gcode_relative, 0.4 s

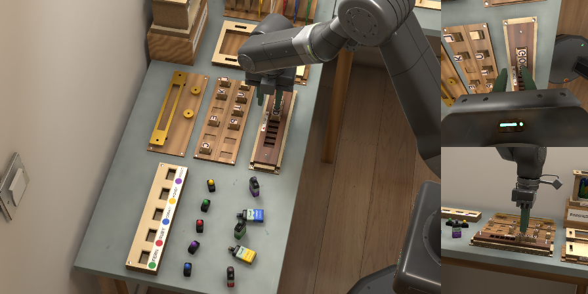R 558 -208 62, 0 0 -100, -99 -14 0, 30. Camera 250 849 1432, 22 -53 -82, -93 -36 -2

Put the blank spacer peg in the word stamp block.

G91 G1 X63.5 Y-45.4 Z-5.7 A-0.3 B-0.2 C0.1 S30.0
